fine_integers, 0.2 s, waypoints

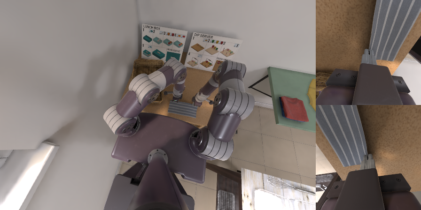R 402 -211 838, 0 0 -100, 100 1 0, 2. L 396 -36 840, -1 0 -100, -100 -2 1, 2. Base. Camera -2 12 1693, 35 9 -93, 25 -97 0
40211,-21120,83847,-22039,-22369,23,217,39605,-3639,83991,22355,-22017,-131,225,0,0,0

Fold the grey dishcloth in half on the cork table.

41938,-21081,82531,-22094,-22417,-38,0,41333,-3604,82589,22367,-22062,-21,258,8,-23,0
